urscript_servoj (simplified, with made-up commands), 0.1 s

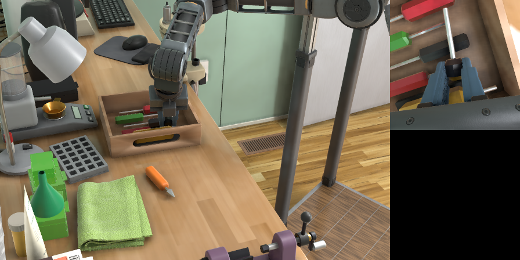R joints 75 85 -98 104 77 -103 -19, 723 -289 45, -24 -25 -94, -75 67 1, 23. Torso joints 425. Camera 1602 559 878, -62 -53 -58, -66 75 3
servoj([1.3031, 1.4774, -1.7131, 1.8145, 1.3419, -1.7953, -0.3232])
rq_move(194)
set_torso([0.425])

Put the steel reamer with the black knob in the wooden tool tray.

servoj([1.2983, 1.4902, -1.7371, 1.8100, 1.3500, -1.7676, -0.3183])
rq_move(255)
